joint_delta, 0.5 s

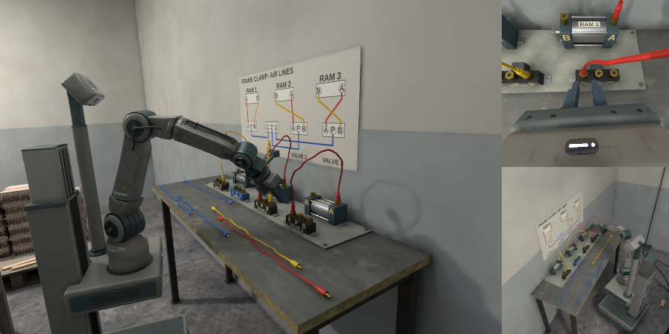R joints 42 15 18 99 29 37 -63, 613 -192 116, 62 11 -78, 28 -96 9, 23. Torso joints 289. Base. Camera 242 -1088 429, 27 94 -20, 96 -29 -4

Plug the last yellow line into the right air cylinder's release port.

R474458464498301506417500
